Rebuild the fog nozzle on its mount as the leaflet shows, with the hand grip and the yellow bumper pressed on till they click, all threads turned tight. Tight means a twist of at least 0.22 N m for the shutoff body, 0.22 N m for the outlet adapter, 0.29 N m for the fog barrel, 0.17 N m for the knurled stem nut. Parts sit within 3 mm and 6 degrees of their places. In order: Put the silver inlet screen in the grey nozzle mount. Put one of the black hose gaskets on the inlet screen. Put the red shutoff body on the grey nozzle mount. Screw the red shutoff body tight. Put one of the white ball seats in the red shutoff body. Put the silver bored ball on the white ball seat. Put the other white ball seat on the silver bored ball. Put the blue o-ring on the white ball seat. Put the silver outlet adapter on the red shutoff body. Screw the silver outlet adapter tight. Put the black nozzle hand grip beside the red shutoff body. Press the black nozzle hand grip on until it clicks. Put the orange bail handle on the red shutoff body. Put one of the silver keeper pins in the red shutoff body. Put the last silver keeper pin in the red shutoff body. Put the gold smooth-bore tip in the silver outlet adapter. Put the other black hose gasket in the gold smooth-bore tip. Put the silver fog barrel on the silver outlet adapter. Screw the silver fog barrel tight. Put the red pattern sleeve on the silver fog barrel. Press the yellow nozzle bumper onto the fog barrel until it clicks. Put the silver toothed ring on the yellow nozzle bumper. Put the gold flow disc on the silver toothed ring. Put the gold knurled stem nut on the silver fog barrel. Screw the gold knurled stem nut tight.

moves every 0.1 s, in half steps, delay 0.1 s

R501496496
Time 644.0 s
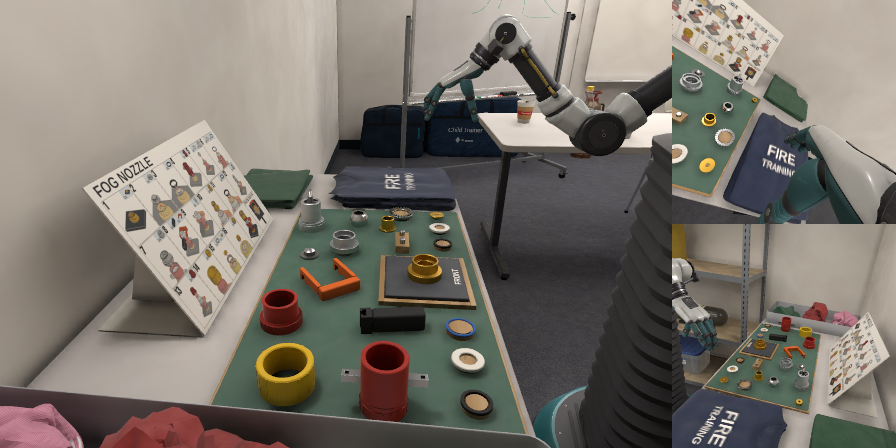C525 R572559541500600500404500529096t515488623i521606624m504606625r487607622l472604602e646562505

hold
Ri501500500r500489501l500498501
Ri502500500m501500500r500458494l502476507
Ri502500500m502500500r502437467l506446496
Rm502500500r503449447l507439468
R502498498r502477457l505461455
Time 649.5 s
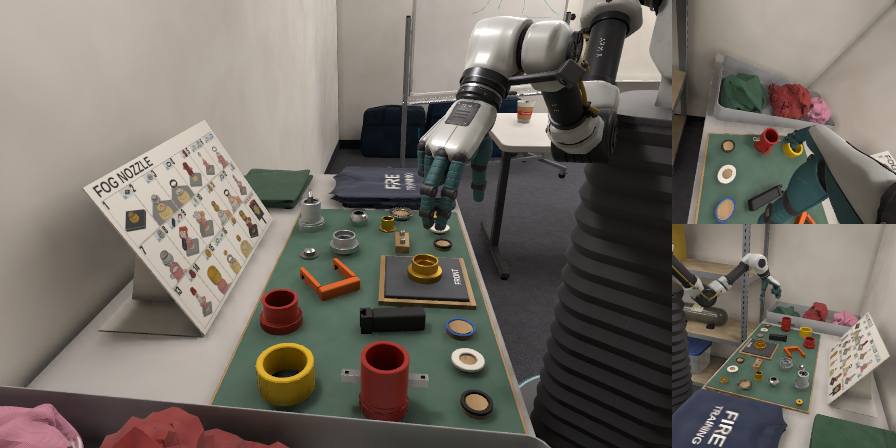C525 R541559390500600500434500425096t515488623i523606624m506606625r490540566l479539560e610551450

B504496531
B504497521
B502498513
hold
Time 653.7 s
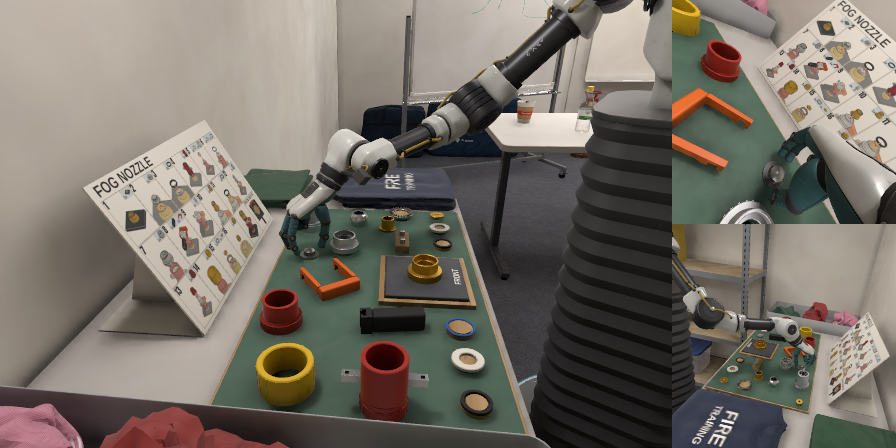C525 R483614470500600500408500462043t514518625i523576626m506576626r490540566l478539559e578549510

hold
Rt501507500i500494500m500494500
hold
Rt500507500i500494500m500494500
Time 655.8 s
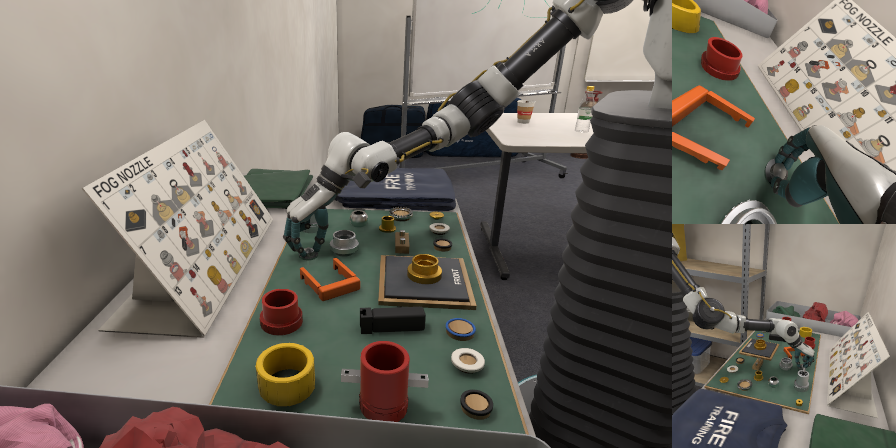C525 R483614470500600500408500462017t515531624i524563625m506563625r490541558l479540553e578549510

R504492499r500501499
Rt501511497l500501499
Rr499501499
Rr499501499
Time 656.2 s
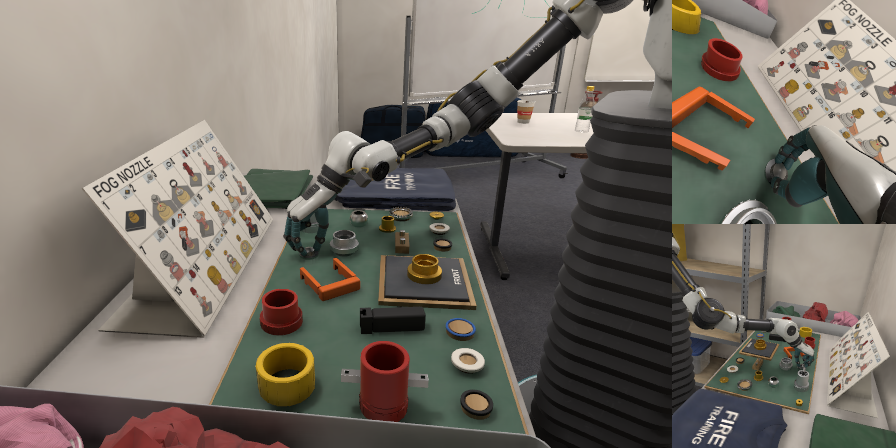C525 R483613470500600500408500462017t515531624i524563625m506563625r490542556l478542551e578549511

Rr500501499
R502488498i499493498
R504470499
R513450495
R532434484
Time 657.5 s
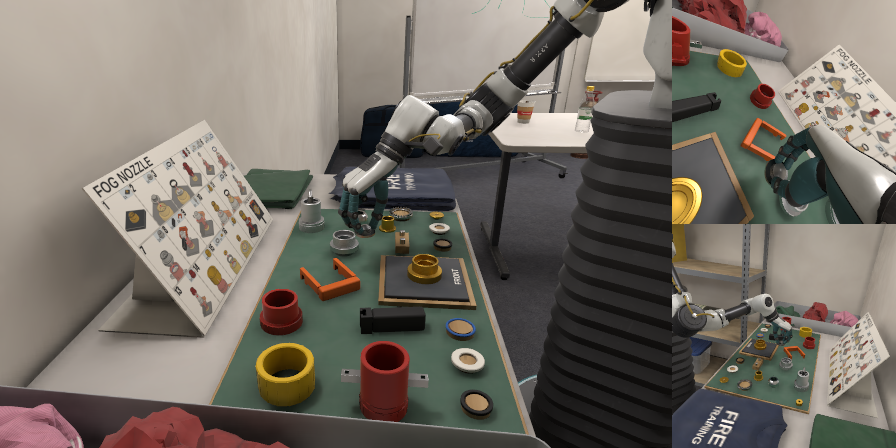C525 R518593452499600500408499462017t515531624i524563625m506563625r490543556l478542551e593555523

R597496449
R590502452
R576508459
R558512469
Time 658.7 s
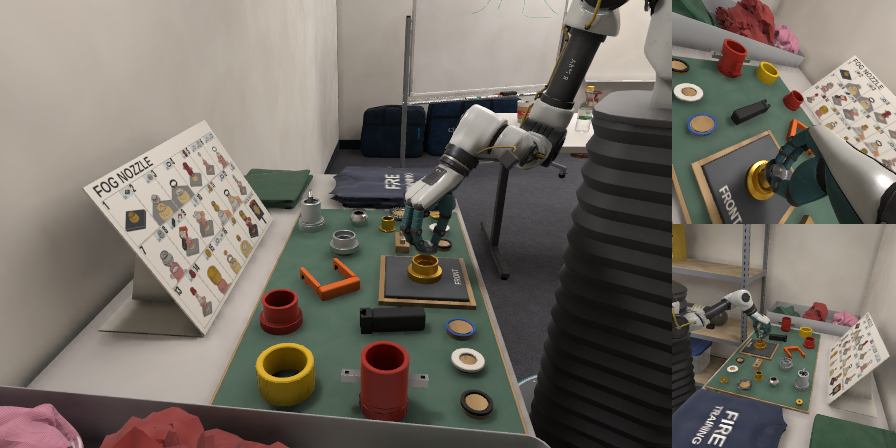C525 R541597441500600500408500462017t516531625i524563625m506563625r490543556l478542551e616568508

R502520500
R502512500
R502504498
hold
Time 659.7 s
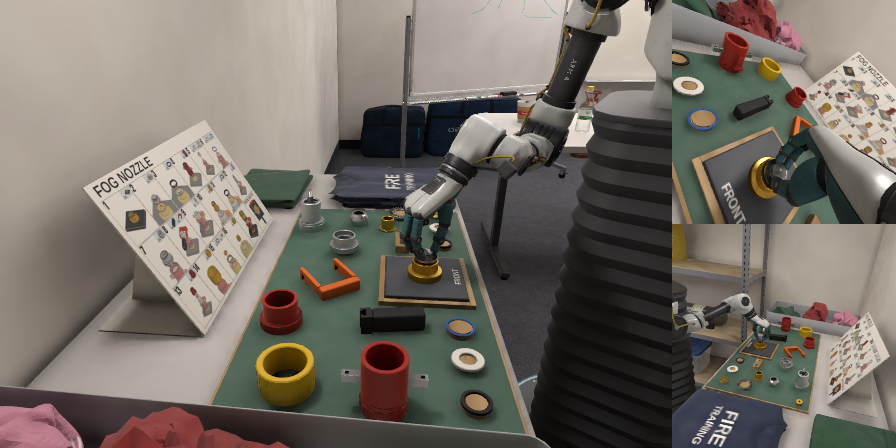C525 R540601441500600500408500462017t516531625i524563625m506563625r490543556l478542551e617568508

R502498498
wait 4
R500498498
hold
R500498498
Rt500512496m500495498
hold
hold
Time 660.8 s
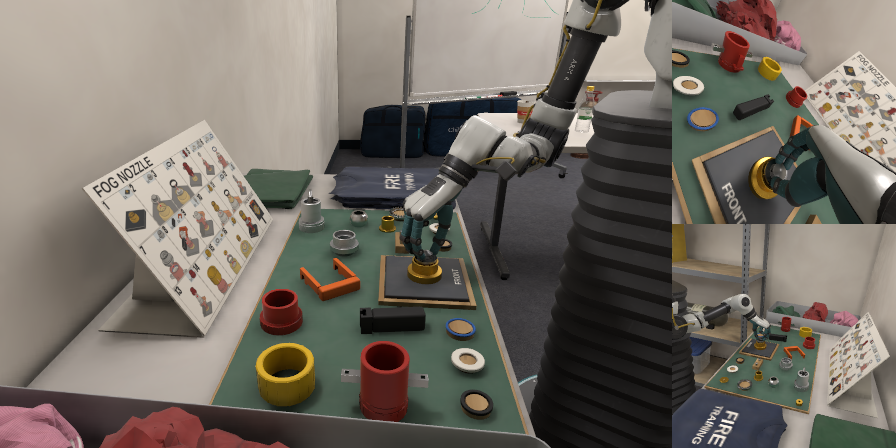C525 R540601441500600500408500462017t516531624i524563625m506563625r490543556l478542551e617568508

R502502498
R502508500
R502508500
hold
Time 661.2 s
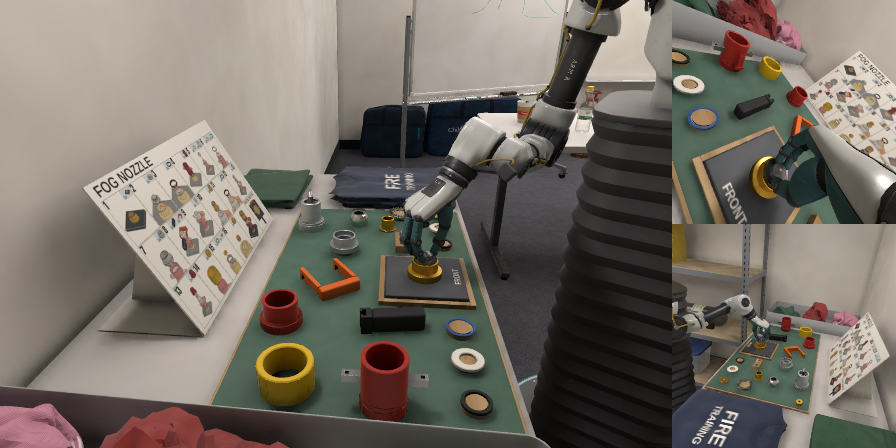C525 R541602441500600500408500462017t515531624i524563625m506563625r490543556l478542551e618568508

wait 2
Rt501506498i499496499m500497499
Rt500501500i500499500m500499500
Rt500498500i500502500m500502500
Rt500496500i500504500m500504500
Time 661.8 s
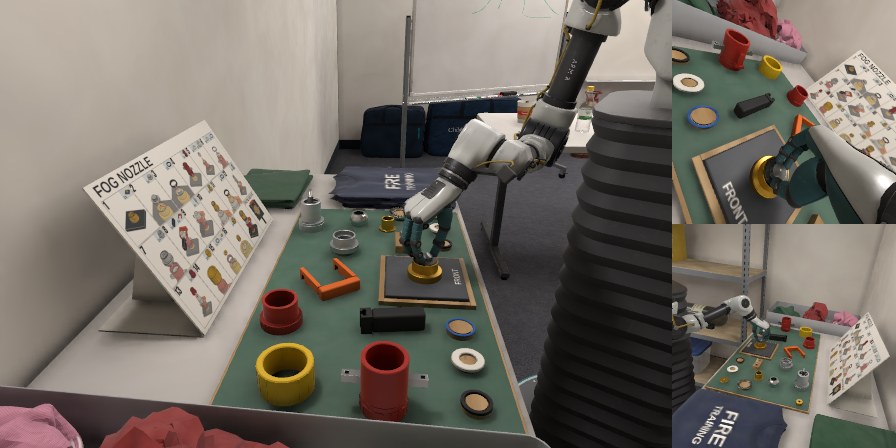C525 R540603441500600500408499462019t515530625i524564626m506564626r490543556l478542551e618568508

Rt500491500i500509500m500510500r500499502l500499501
Rr500499504l501498503
Ri500505500m500505500l501498506
Rt500498500i500501500r500499506l500500504
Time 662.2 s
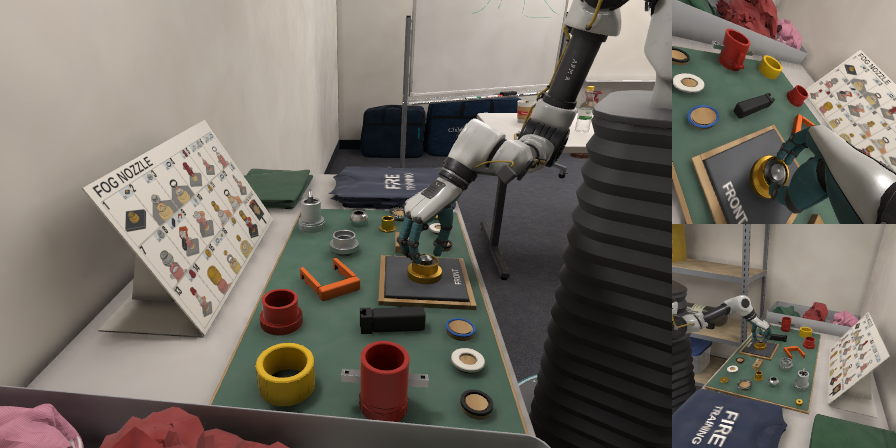C525 R541603441500600500408500462037t515521625i524573626m506573626r490541559l479540554e618568508

Rl500499503
Rr500499505l500500502
R501490494500496500500r500500502
R501472488500492500500r500500502l500500502
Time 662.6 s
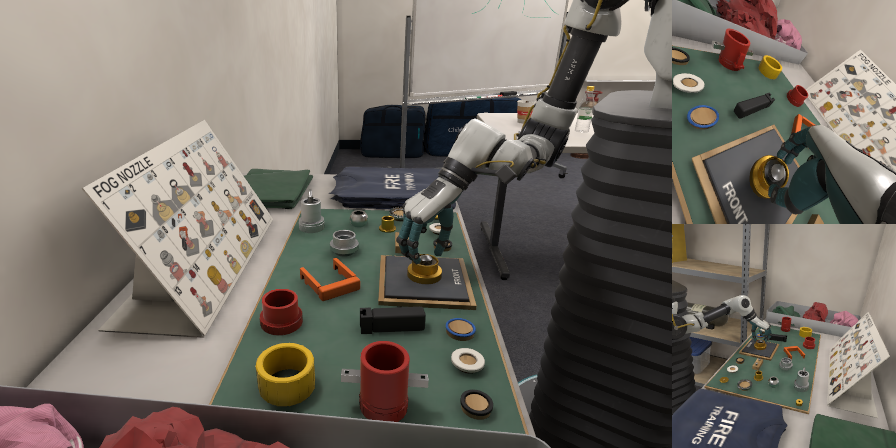C525 R541602441500600500408500461037t515521624i524573626m506573626r490540565l478540558e617568508

R503462468500486500500t500490500i500510500m500510500
R503468437500482500500
R505482409500480500500
R504492395500482500500l501500501
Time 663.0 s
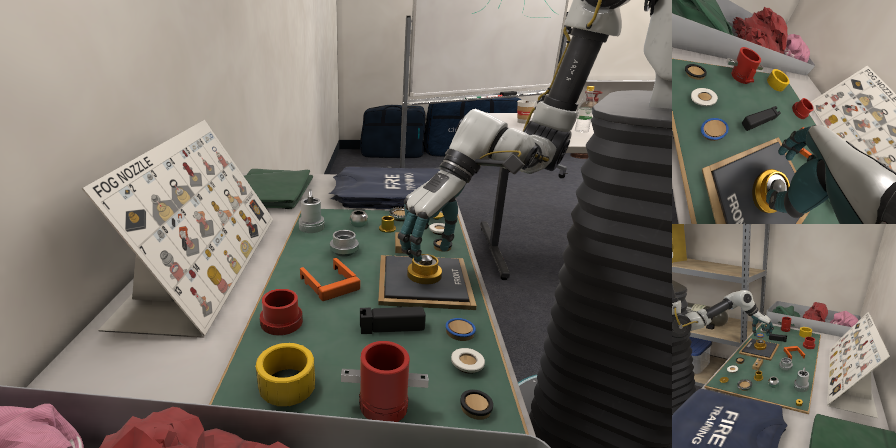C525 R541597430500600500413500451055t515512625i524582626m506582626r490540566l478539559e617569497

R505500391500482500500
R505504393500484500500
R505506393500486500500
R504508395500486500500
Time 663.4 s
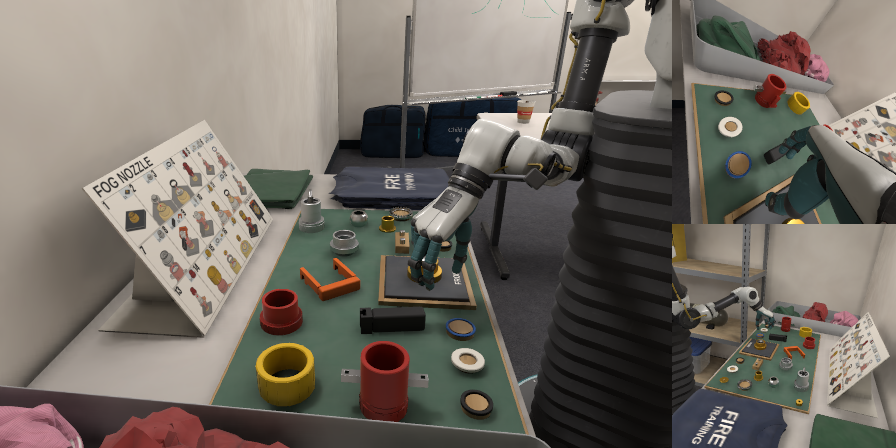C525 R542598408500600500419500441057t515511624i524583626m506583626r490540566l479539560e617567476

R505510391500486500500
R506512393500486500500
R506514393500486502500
R506516395498486502500
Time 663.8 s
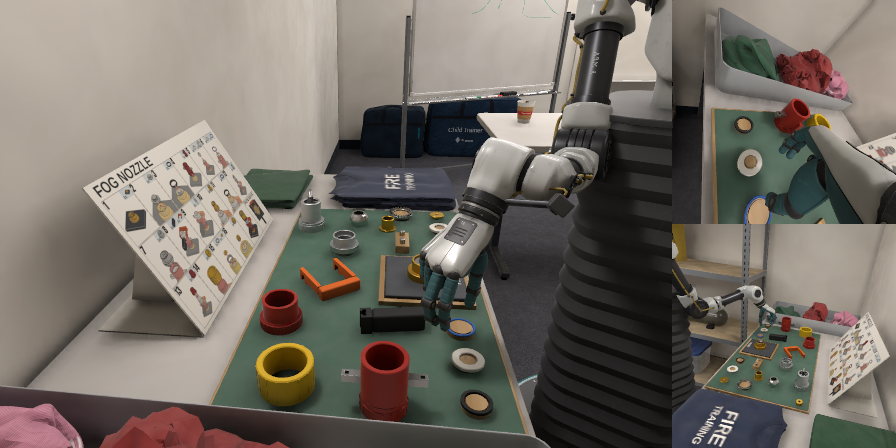C525 R542601386500600501426501433057t515511624i524583626m506583626r490540566l479539560e615560458

R507518399498484500500
R505518409498484500500
R504518425500482502500
R504520444500482502500
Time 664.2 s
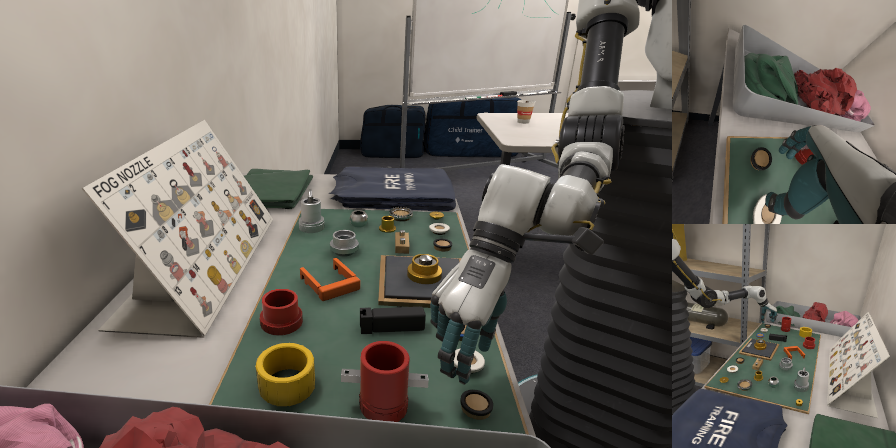C525 R543605367500600501434501425057t515511624i524583626m506583626r490540566l479539560e610550445

R504516464498484500500
hold
hold
hold
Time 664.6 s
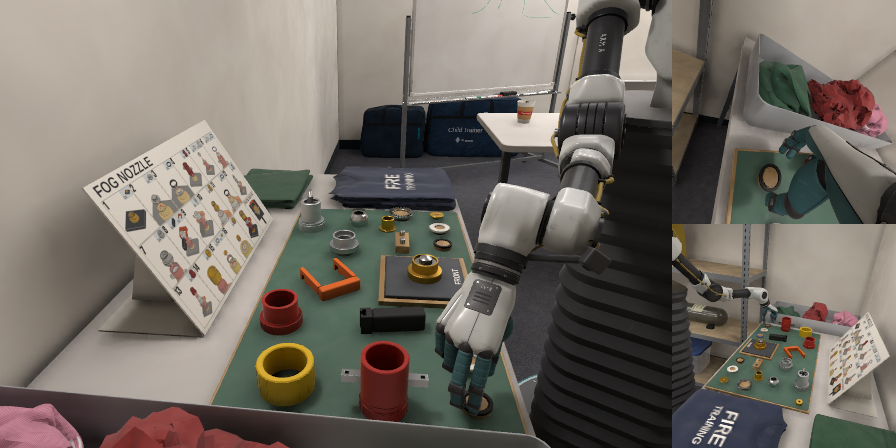C525 R543608362501600500440501420057t515511624i524583626m506583626r490540566l479539560e607546442

hold
hold
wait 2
R503512503500500502500
R505528505
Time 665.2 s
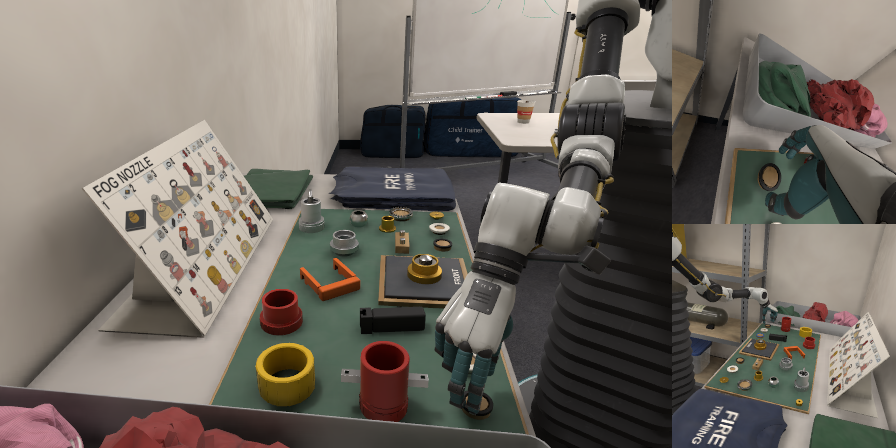C525 R543608362500600500440500420057t515511624i524583626m506583626r490540566l479539560e607547442

R507534506
R504524501
R502512500
hold
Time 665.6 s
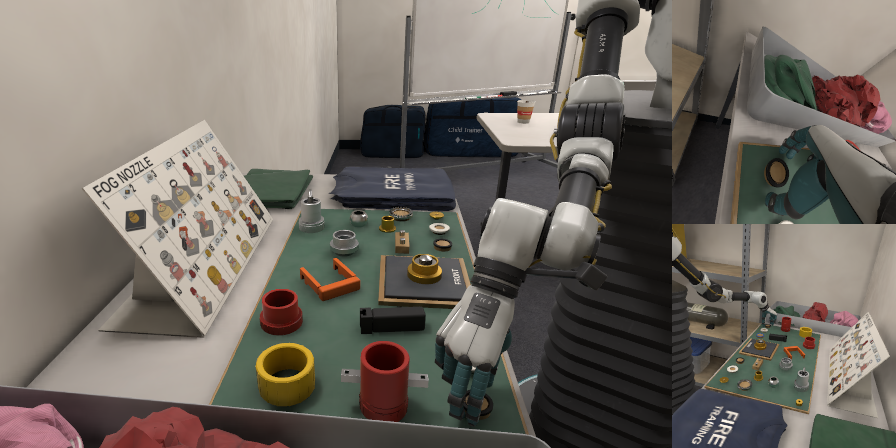C525 R544614363500600500440500420057t515511624i524583626m506583626r490540566l479539560e607546442

hold
Rt500506500i500495500m500494500
hold
Ri500495500m500494500
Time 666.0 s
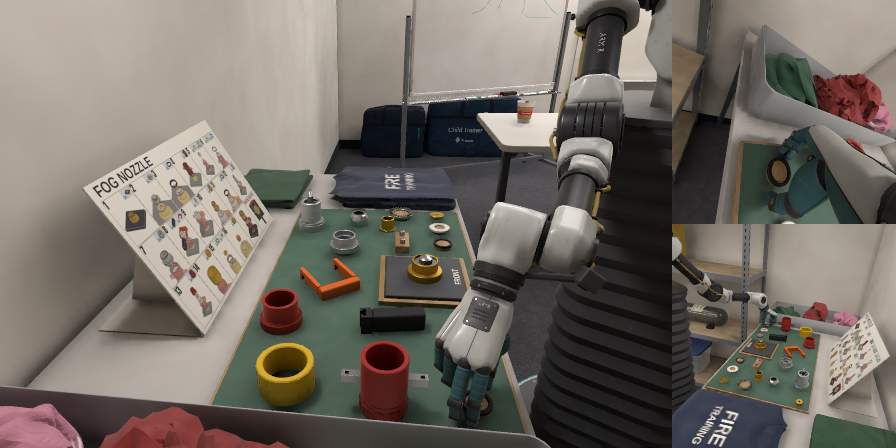C525 R543615363500600500440500420049t515515625i524579626m506578626r490540566l479539560e607546442

Rt500504500i500495500m500495500
Rt500504500i500495500
Rt500500499i500499500m500499500
Rt500505499i500497499m500496499r500500499l500500499
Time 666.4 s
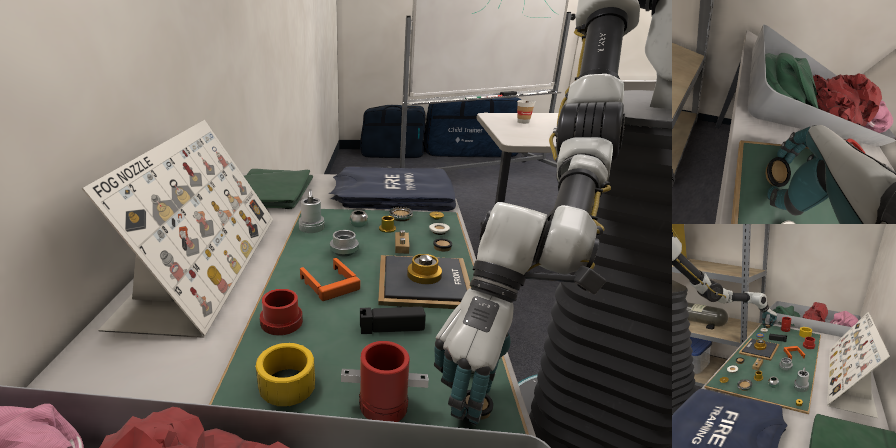C525 R543615363500600500440500420040t515519624i524574626m506574626r490540566l479539560e607546442

Rt500499500i500499500m500499500r499500500l500499500
Rt500504500i500497500m500497499r500500499l500500499
Rt500505500i500497500r500500497l500500497
Ri500496499m500497499
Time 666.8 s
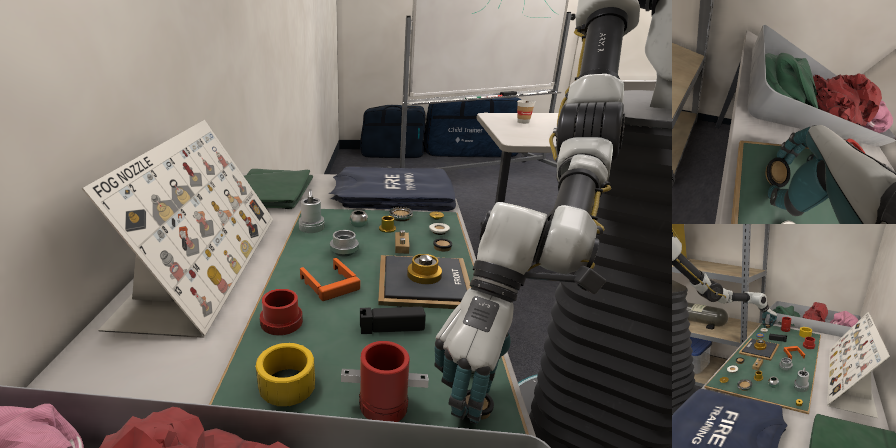C525 R543615363500600500440500420037t515520624i524572626m506572625r490540565l479539558e607546442

Rr500500497
Rt500503500r500501498l500501498
R502494500i499498500m500499500
R502480500500498500500t500502499i499499500
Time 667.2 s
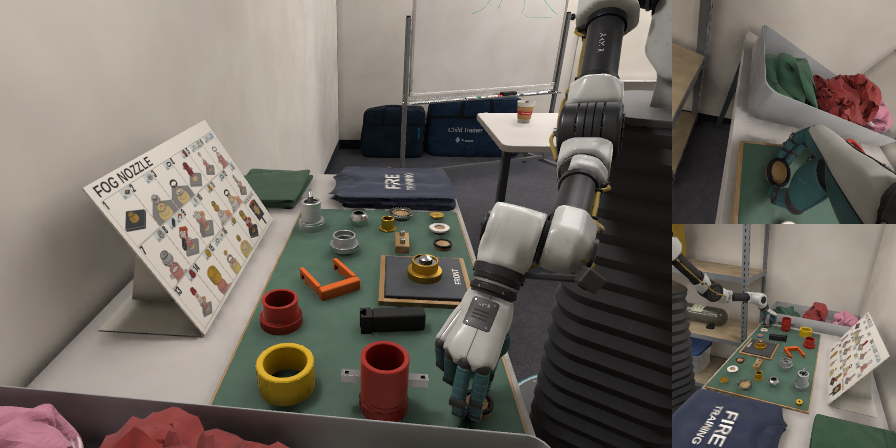C525 R543614363500600500440500420037t515520625i524572625m506571625r490541561l478540555e607546442

R503468505500494502500r500500501l501500501
R503466517500484502500i500499500
R503474535502472500500t500501500r500500502l500499502
R497472561500464500500
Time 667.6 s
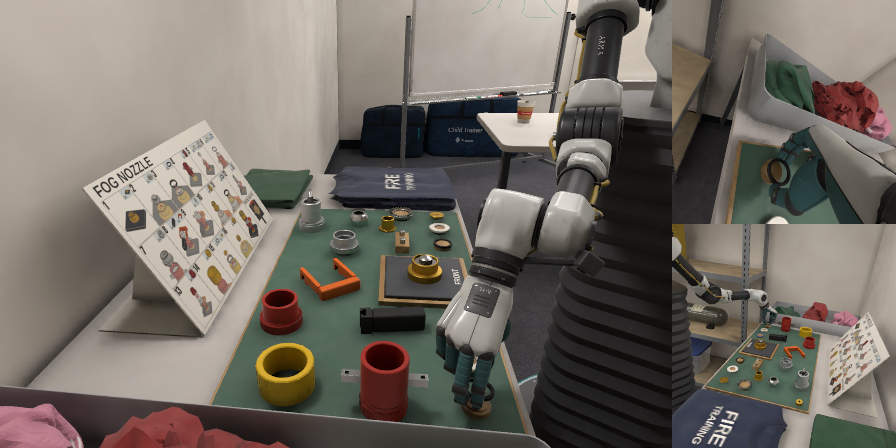C525 R543609366499600500448500414035t515521624i523571625m506571625r490541562l479540556e608550446

R499470582500462500500
R498468596500464500500
R499466602500468498500r500500501
R498468606500470498500
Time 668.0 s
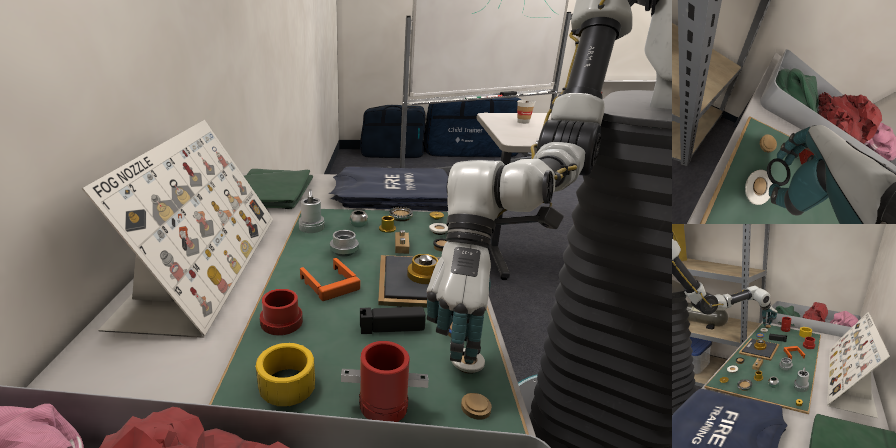C525 R542603384499600500471499404035t515521624i524571625m506571625r490541563l478539557e606559462

R500472604500472498500l501500501
R498474604500472498500
R498476604500472498500
R497476608502472500500
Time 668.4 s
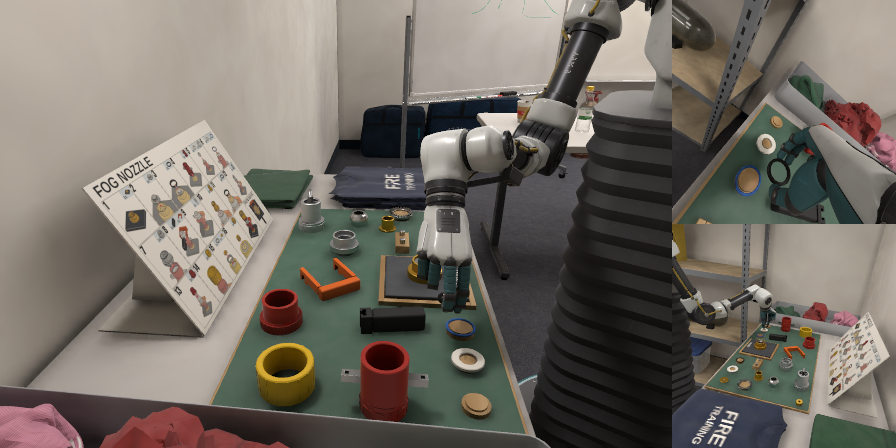C525 R542598405499600499491499400035t515521624i524571625m506571625r490541564l479539558e599563483

R498480606502472500500
R498482606500472498500
R498488606500468498500
R498494598500466498500
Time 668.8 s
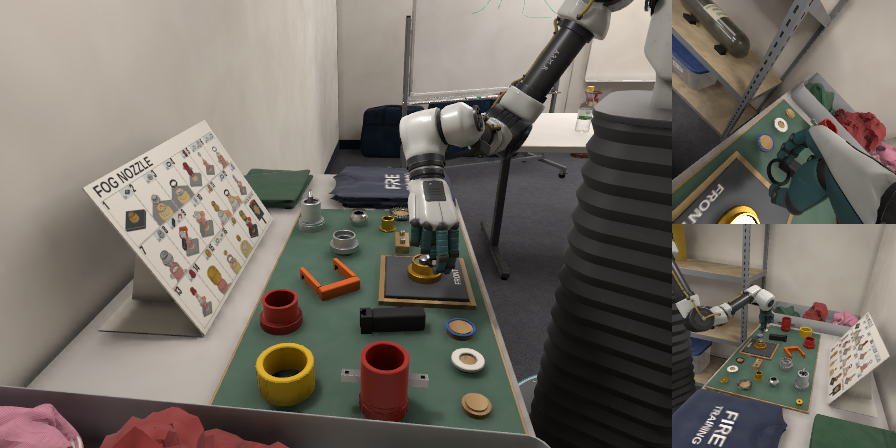C525 R541595427499600500513500401035t515521624i524571625m506571625r490541564l479539558e589557509

R496502585500466498500
R497512561500466498500
R500520537500468498500
R501516516500480500500
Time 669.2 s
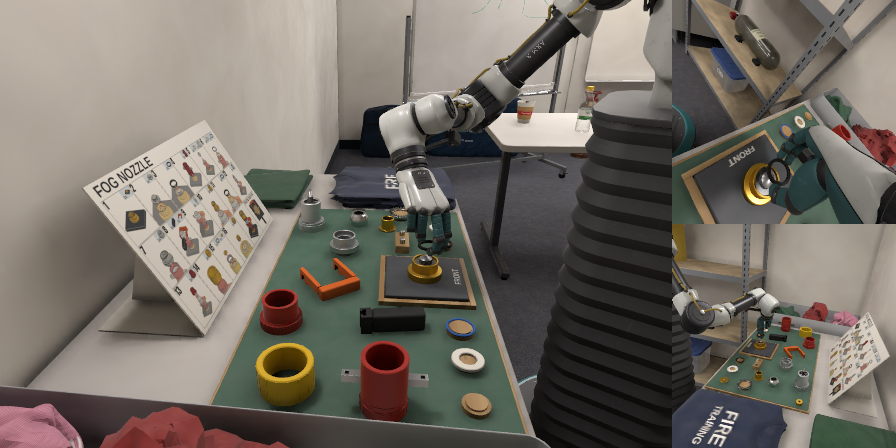C525 R541598441499600499536500407035t515521624i524571625m506571625r490541564l479539558e583549521

R501504504500492500500
hold
hold
hold
hold
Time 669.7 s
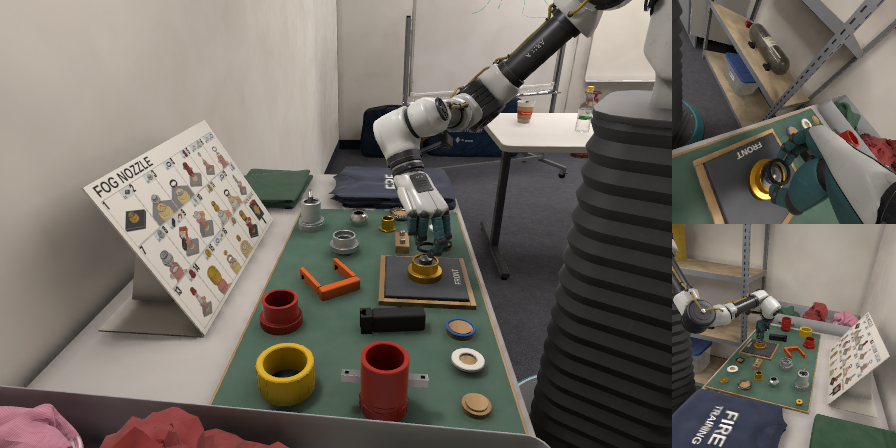C525 R541599441499600499540499408035t515521624i524571625m506571625r490541564l479539558e582549521

R500500498
hold
hold
hold
R498512498
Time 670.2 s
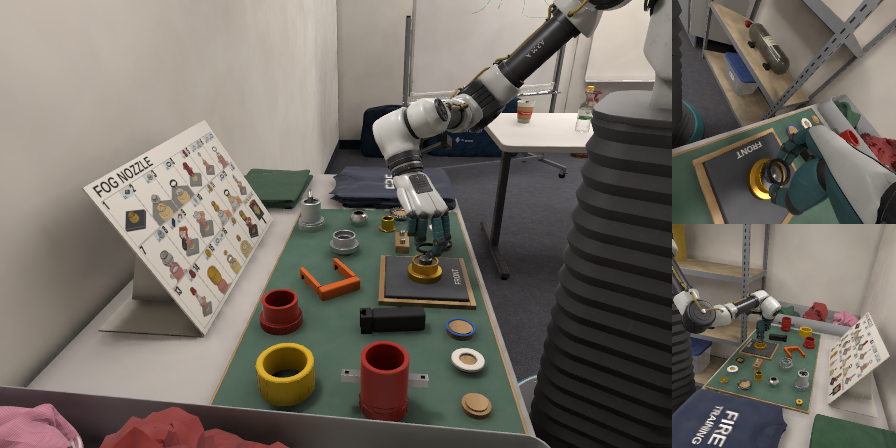C525 R540599441500600499539500408035t515521624i524571625m506571625r490541564l479539558e582549521

R497524497
R498520498
hold
hold
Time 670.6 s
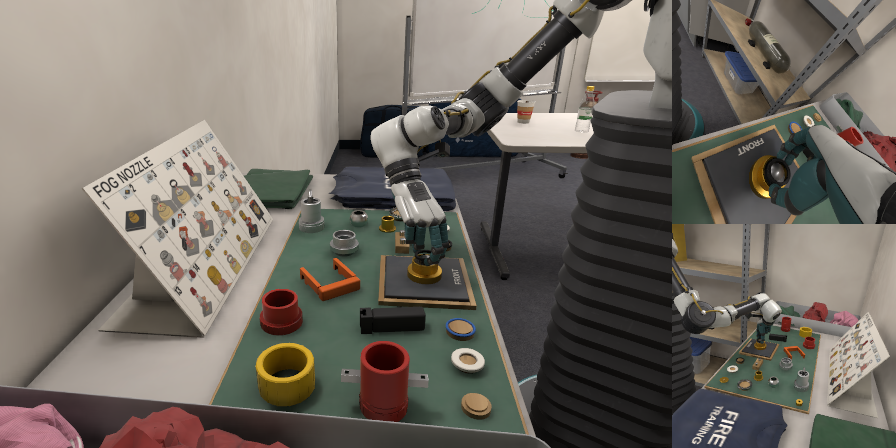C525 R540603441500600499539499408035t515521624i524571625m506571625r490541564l479539558e583551519

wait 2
Rt500500501
Rt500499500i500501500m500502500r500499501
Rt500496500i500505500m500505500l500500501
Rt500495500i500507500m500508500r500500502
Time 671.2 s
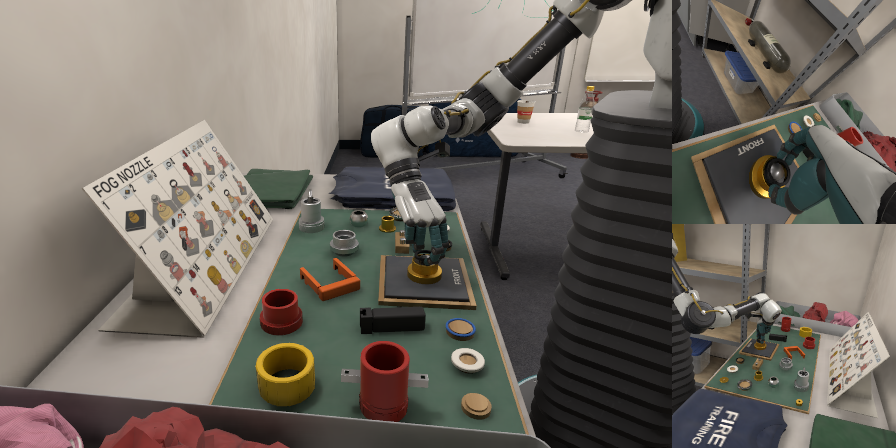C525 R540603441500600499539500408037t515520624i524572625m506572625r491540565l479539558e584551519

Rt500495500i500506500l500500501
hold
hold
hold
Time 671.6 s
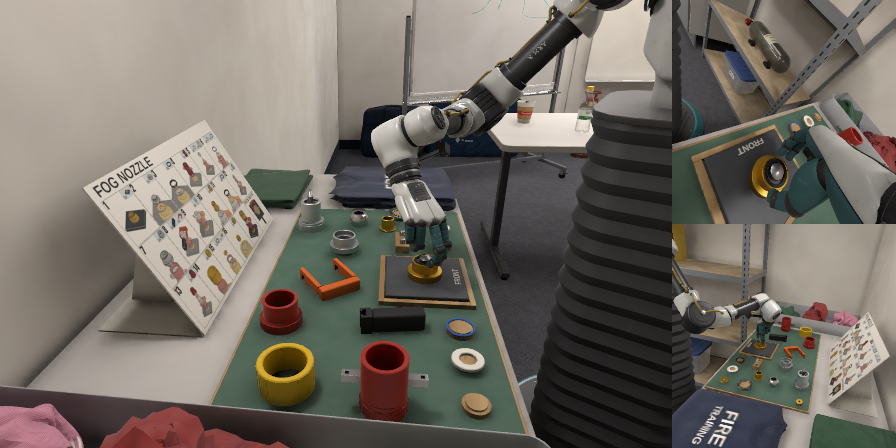C525 R540603441500600499539500408049t515515624i524579625m506579625r491541566l479539559e584551519

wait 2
R500480500500496500500
R499460504500490500500t500494500i500506500m500505500
R497438516500484500500t500485500i500515500m500515500
R494430529500478500500
R490426547502474500500
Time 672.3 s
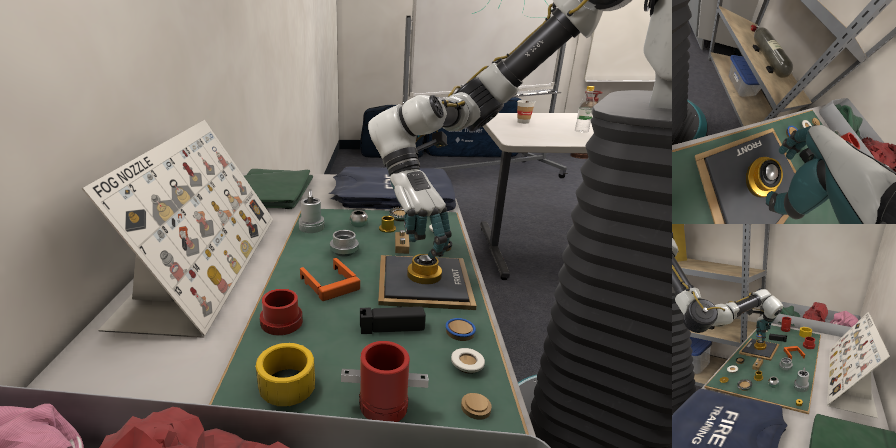C525 R539594443499600499547499412068t515506625i524589626m506588625r491541566l479539559e578543523

R487430559500472500500
R487440563500474498500
R487452561500474498500
R489468551502478498500
